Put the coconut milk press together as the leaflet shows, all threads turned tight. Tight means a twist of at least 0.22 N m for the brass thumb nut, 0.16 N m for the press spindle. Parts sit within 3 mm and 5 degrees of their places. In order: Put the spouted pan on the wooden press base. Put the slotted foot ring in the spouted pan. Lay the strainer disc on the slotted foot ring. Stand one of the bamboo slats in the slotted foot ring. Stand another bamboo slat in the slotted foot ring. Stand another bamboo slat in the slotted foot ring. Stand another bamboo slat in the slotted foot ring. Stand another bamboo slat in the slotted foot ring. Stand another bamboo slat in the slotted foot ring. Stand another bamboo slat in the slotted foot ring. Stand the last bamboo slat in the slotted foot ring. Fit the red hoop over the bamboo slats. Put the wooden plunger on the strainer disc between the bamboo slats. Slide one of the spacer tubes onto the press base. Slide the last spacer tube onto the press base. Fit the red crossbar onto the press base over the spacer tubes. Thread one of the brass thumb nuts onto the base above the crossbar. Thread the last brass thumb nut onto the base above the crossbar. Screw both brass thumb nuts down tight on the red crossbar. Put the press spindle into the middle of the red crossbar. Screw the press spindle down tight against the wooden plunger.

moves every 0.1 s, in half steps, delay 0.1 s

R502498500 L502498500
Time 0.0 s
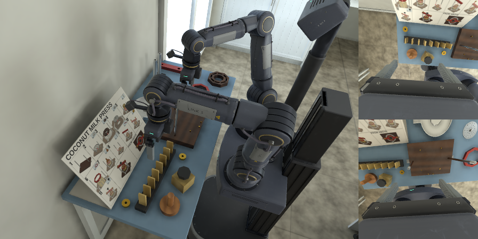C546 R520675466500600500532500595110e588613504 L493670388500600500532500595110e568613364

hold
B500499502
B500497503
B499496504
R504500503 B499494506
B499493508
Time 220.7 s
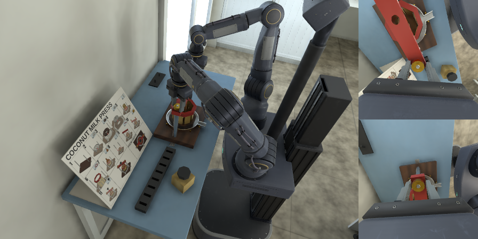C546 R529695516500600500596500471041e603610521 L511695461500600500574500432041e541625389

R502498498500404500500 L502498498500388500500
R502498500500404500500 L502498498500388500500
R502498498500404500500 L502498498500388500500
R500500498500404500500 L502498500500388500500
R502498500500406500500 L502498500500390500500
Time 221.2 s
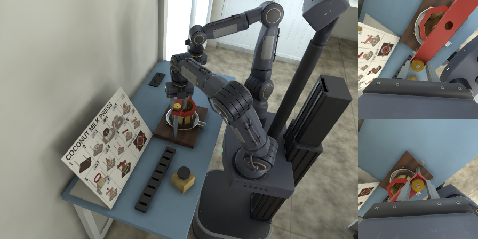C546 R529695515500600500582500558041e603611523 L511695461500600500595500532041e547621393

R502498500500404500500 L502500498500388500500
R502498498500402500500 L500498498500386502500
R502500498500404500500 L502498498500388502500e511494510
R502500498500406500500 L502498500502390500500
R502498498500402500500 L502500498502386500500
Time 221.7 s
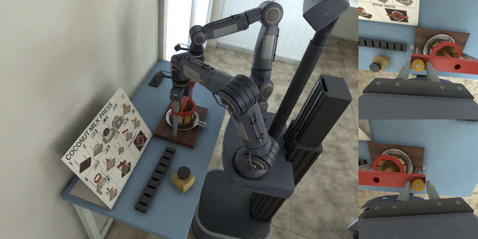C546 R529695516500600500497500600041e603611524 L511695461500600500509500600041e552618397

R502498500500402500500 L502500498500388500500
R502498500500404500500 L502498498500388500500
R502498498500406500500 L500498500500388500500
R502498498500404500500 L502498500500386500500
R502500500500404500500 L502498498502388500500
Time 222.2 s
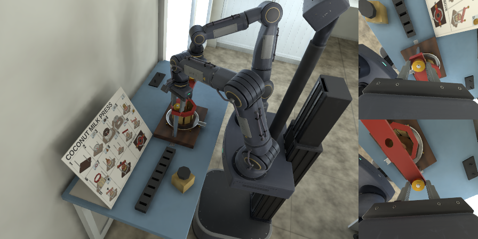C546 R529695516500600500425500566041e603612525 L511695461500600500424500565041e555616400

R502500500500404500500 L502498498502390502500
R502498498498404500500e499500496 L502500498500390502500
R500498498498410500460 L502500498500394500460
R500498498500444502500 L502498498500434500500
L500498498500476500500
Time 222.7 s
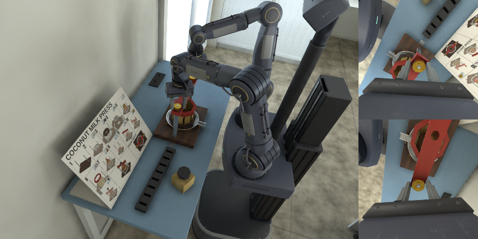C546 R529695516500600500401500485041e603612526 L511695461500600500405500470033e560614404

hold
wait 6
R503498496
hold
hold
R503498496500540500500 L504500501500548500500
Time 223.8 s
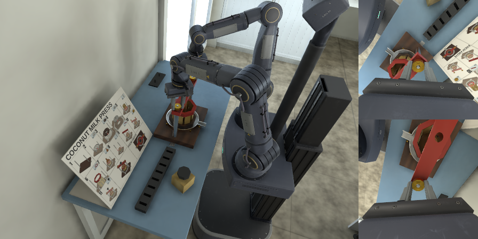C546 R529695516500600500401500484031e603612526 L511695461500600500405499468031e560614404

R503498496500580500500 L504500501500596500500
R503498496500596500500 L504500501500614500500
R503498496500596498500 L506500501500614500500e478510484
R503498496500600498500 L506500501500618500500
R503498496500598498500 L506500501498616500500
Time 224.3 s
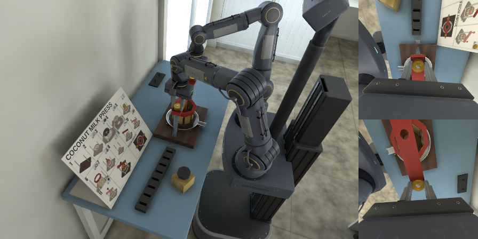C546 R529695516500600500416500554031e603612525 L510695461499600500414499551031e557615401

R503498496500596500500 L506500501498614500500
R503498496500598500500 L506500501498616498500
R502498498500598498500 L506500499498616498500
R500498498500598498500 L506500499498616498500
R500498498500598500500 L506500499498614500500
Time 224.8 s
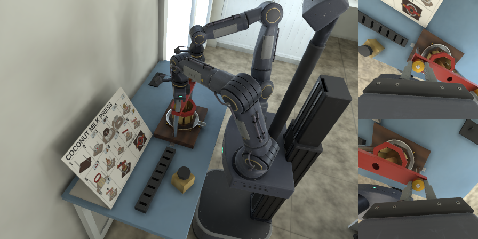C546 R529695515500600500491500600031e603611524 L510695461499600501502499600031e553617397

R500498498500598500500 L506500499498614500500
R502498498500598500500 L506500499498618500500
R502498500500596500500 L506500499498616500500e476514486
R502498500500598500500 L506500499498616500500
R502498500500598500500 L507500497498616502500
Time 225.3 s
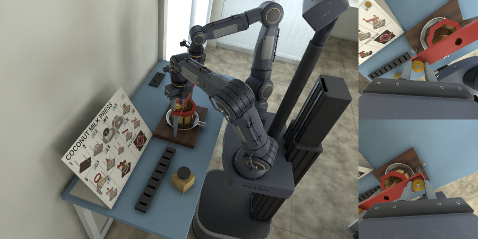C546 R529695515500600500573500568031e603611523 L510695461500600501588500547031e548620394

R502498500500596498500e494498485 L507500497498614502500
R502498500500596498500 L505500497498616502500
R502498500500596498500 L505500497498614502500
R502498500500598498500 L504500499498616502500
R504498501500598498500 L504500499498618500500e472522485
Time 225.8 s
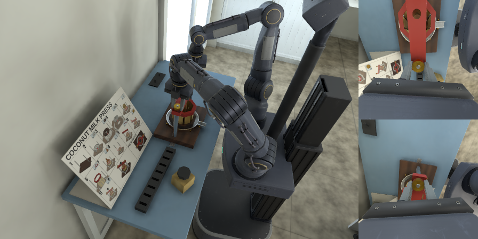C546 R529695515500600499599500484031e603611521 L511695461500600500585500447031e543624391

R504498501500596498500 L504500499500614500500
R504498501500596498500 L504500499500614500500
R504498501500594498500 L504500499498612500500
R504498501500596498500 L504500499498614500500
R504498499500590498510 L504500499498608500510e471528489
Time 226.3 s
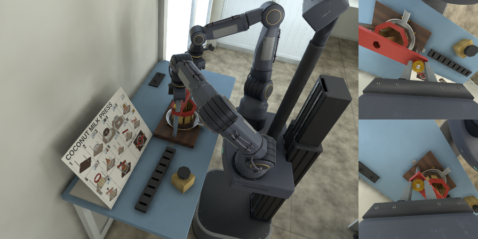C546 R529695515499600500548500413031e603610520 L511695461500600500494500400031e537629387

R504498499500554498500 L504500499500566500500
R504498499500520498500 L504500499500524500500
hold
L502498500
hold
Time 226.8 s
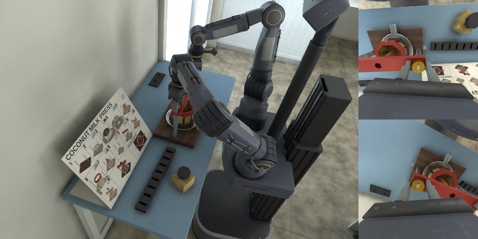C546 R529695515500600500516500401041e603610518 L511695461500600500456500410041e534633386

R502500500500492500500 L500498500500494500500
R502500500500460500500 L500500498500454500500
R502498498500424500500 L502498498500410502500
R502498498500408500500 L502498498500392502500
R502498500498402500500 L502498500500386500500
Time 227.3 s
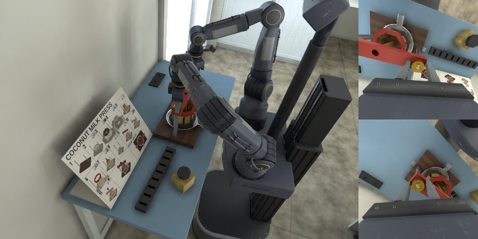C546 R529695515500600500552500415041e603610519 L511695461499600500498500400041e536630387

R502500500498402500500 L502498500500386500500
R502500498500404502500 L502498500500388500500e516486511
R502498498500404502500 L502498498500388500500
R502498498500404500500 L502500498502388500500
R502498500500406500500 L502498500500390502500
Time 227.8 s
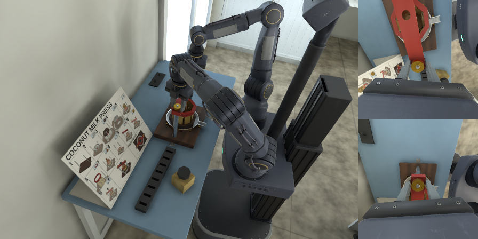C546 R529695515500600500600500498041e603611522 L511695461500600500591500459041e543624391

R502498500500404500500 L502498498500388500500
R502500500500402500500 L502498500500386500500
R502500498500406500500 L502498498500390500500
R502498498500406500500 L500500498500390500500
R502498498500402500500 L502500498502386500500
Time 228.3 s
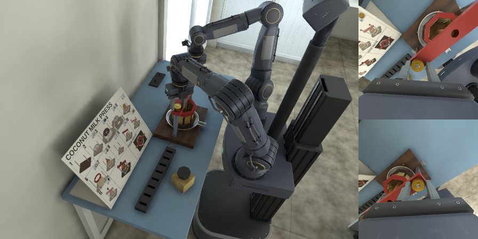C546 R529695515500600500564500577041e603611524 L511696461500600500581500559041e549620395

R502498498500402500500 L502498500500386502500
R502500498500404500500 L502498498500388500500e511494510
R502500500500402500500 L502498500500386500500
R500498498500402500500e498498498 L500498498500388500500
R502498500500404500500 L502498500500388500500
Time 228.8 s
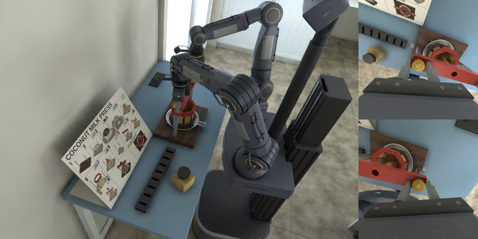C546 R529695515500600500488500599041e603612525 L511695461500600499499501600041e552618397

R502498498500404500500 L502500498502386502500
R502500498500404500500 L502500498502388502500
R502498498500402500500 L502498498500388500500
R502498500500402500500 L502498500500386500500
R502498500498406500500 L502498500500388500500
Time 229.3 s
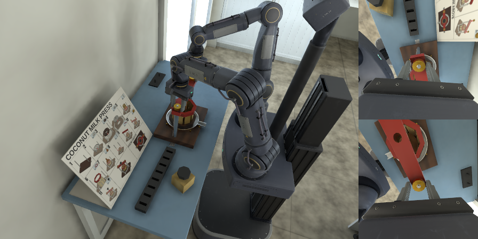C546 R529695515500600500414500551041e602612525 L511695461500600500412500548041e556615401

R502500498498404500500 L502498498502388500500
R500500498500410502460 L502498498500396500460
R500498498500444502500 L502500498500436500500
R502498498 L502500500500476500500
hold
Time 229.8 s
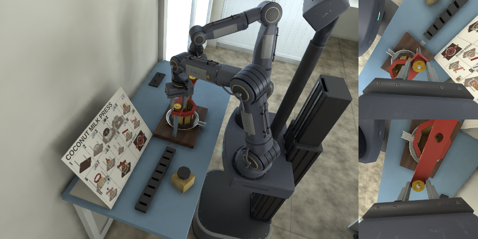C546 R529695515500600499401500483033e602612526 L511695461500600500405500469036e560614404

L504498499500500500500
hold
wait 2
R502500498502542500500 L504498499500548500500e488506488
R502500498502586500500 L504498499500596500500
R502500498500604498500 L504498499500616500500
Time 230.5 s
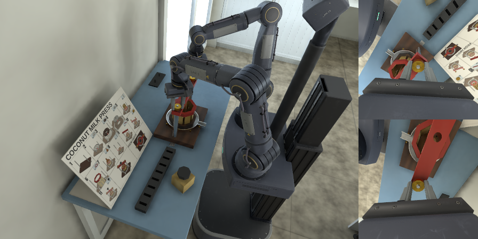C546 R529695515500600500400500505031e603612526 L510696461500600500400500491031e558615402

R504500499500604498500 L504498499500616500500
R504500499500604498500 L504498499500616500500
R504500499500604498500 L504498499500614500500
R504500499500606498500 L504498499500616500500
R504500499500606498500e496496487 L506498499500618500500
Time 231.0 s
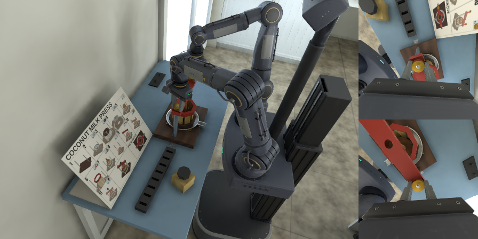C546 R529695515499600500439500580031e603612525 L510696461500600500434500575031e555616400

R504500499500606498500 L506498499500618500500
R504500499500604498500 L506498499500616500500
R504500499500604498500 L506498499500616500500
R504500499500606498500 L506498499498618500500
R504500499500606498500 L504498499498618500500e476514484
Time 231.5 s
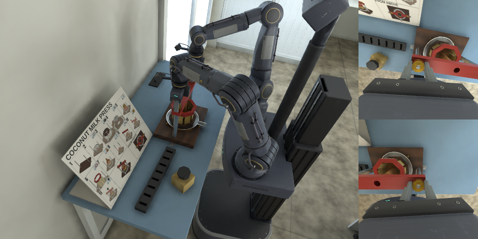C546 R529695515499600500532500595031e603611524 L510696461500600500534500594031e551618396

R504500499498602498500 L504498499500616500500
R504500499498604498500 L504498499500616500500
R504500499498604498500 L504498499500616500500
R504498499500604500500 L504498499500616500500
R504498499500604500500 L504498499500614502500
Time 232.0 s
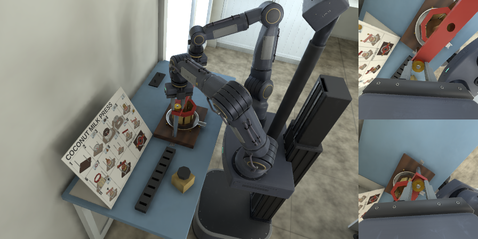C546 R529695516500600500597500525031e603611522 L510696461500600500599500514031e546621393

R502498498500606500500 L504498499500616502500
R502498498500604500500 L504498499500614500500e474522486
R502498498500604500500e495498483 L504498499500616500500
R502498498500600500500 L504498499500612500500
R502498498500576500500 L504498499500584500500
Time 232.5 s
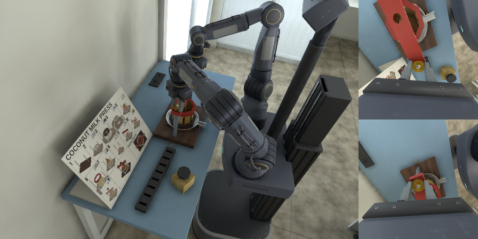C546 R529695515500600500575500434031e603610520 L511696461500600500561500421031e540626389

R502498498500552500500 L504498499500556500500
R502498498500540500500 L504498499500542500500
R502498498500538500500 L504498499500538500500
R502498498500538500500 L504498499500538500500
R502498498500534500500 L504498499500536500500
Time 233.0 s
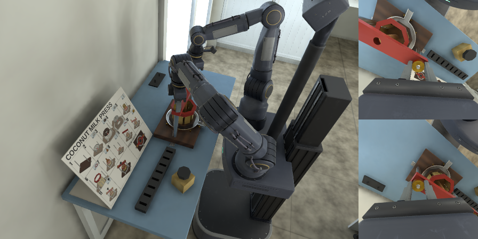C546 R529695515500600500532500405031e603610518 L511696461500600500510500401031e537629388

R502498498500522500500 L504498499500524500500
hold
hold
R502498498500504500515 L504498499500506500515
hold
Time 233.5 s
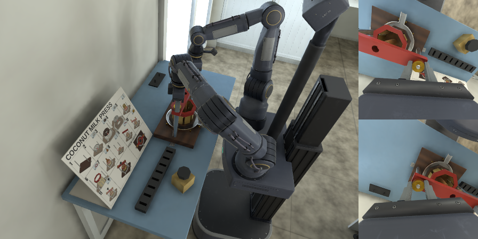C546 R529695515500600500517500402031e603610518 L511696461500600500496500400031e537630387

hold
hold
hold
hold
hold
hold
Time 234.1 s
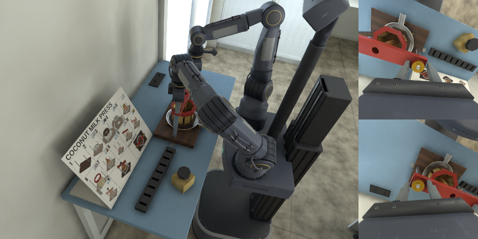C546 R529695515500600500516500401046e603610518 L511696461500600500493500400046e536630387

R502478500500498500500 L502476500500496500500
R506456501500494500500 L501454496500492500500
R517454507500486500500 L502452486500482502500
R533468511500478500505 L507468471500470502500
R555480521500464500500 L510484451500454500500
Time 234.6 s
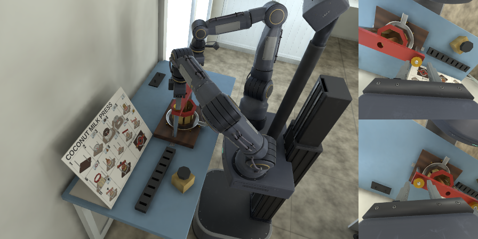C546 R532687517500600500525500403046e608611523 L511687458499600500507500400046e541626385

R576490529500448500509 L513498435500440500503
R589494537500438500500 L514510427500434500500e558478457
R593494538500436500504 L514518427500432500507
R593494540500436498500e582572595 L512532425500430500500
R587494537500440498500e569576582 L514542427500430500505
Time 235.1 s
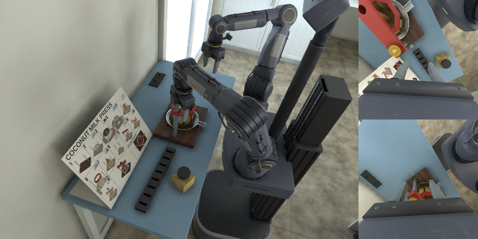C546 R553685525499600500568500427059e626620542 L514690441499600500558500418053e554621377

R566496527500454498500e551562559 L514550427500432500500
R546498518500470498500 L514552427500432500505
R525498506500484498500 L512554425500432500500
L512556425500432500505
L512556425500432500500
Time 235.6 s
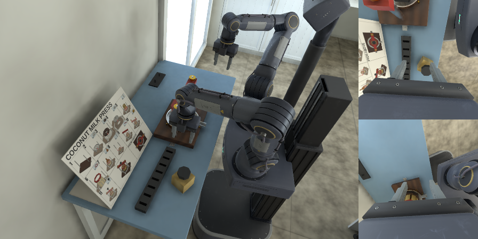C546 R566685531500600500588500452059e639635556 L517706419499600500597500477068e572616372

L514554427500432500505
L514554427500432500500
L511550433500438500500
L508538449500452500500
L508526465500468500500
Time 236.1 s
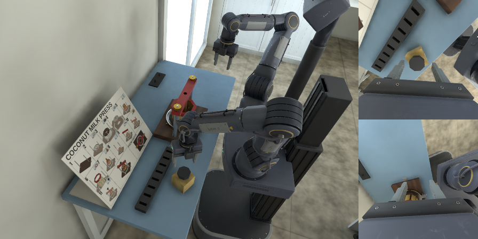C546 R566685531500600500587500451059e639634556 L520720402500600500594500534073e576615372

L505512481500484500500
L501502494500496500503
hold
hold
hold
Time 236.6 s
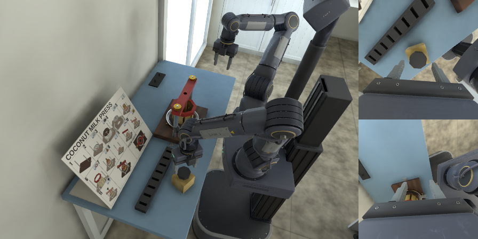C546 R566685531500600500587500451059e639634556 L520721399500600500591500540074e576615371

hold
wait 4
L500520498498498502500
L500538500
L500544500
L500538500
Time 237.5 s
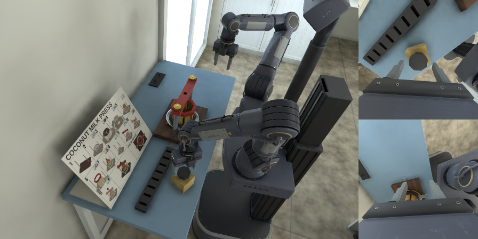C546 R566685531500600500587500451059e639634556 L520726399499600499591501541076e573617370

L502522500
hold
L502500498
L502500498500500500460
L502500498500500500460
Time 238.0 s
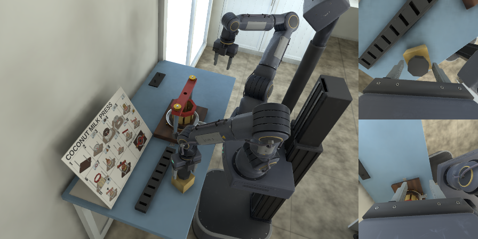C546 R566685531500600500587500451059e639634556 L520731399499600499591501541076e568618369

L502498500500500500460
L500498500500500500460
L500498500500500500460
L502498500500500500490
L502498500500500500490
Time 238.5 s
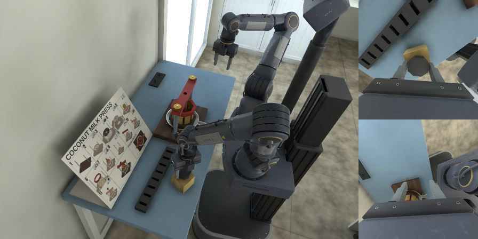C546 R566685531500600500587500451059e639634556 L520731399500600499591501541055e568618369

L502498498500500500490
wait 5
L500476500
L500452500
L502436500
L502430500
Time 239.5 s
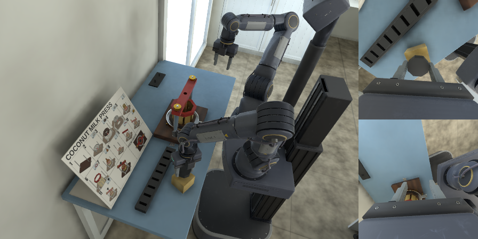C546 R565685531500600500587500451059e639634556 L520726399500600499591501541055e572617370

L500428510500496500500
L500428524500490500500
L499428553502478500500
L497428579502468500500
L497430593500464500500
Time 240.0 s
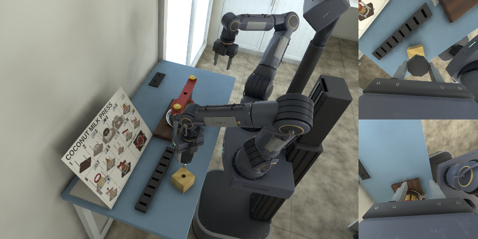C546 R566685531500600500587500451059e639634556 L520707406499600500587501549055e583614374

L495424603500460500500
L495422607502458500500
L495424605502458500500
L497426601502458500500e423514522
L497424603502458500500
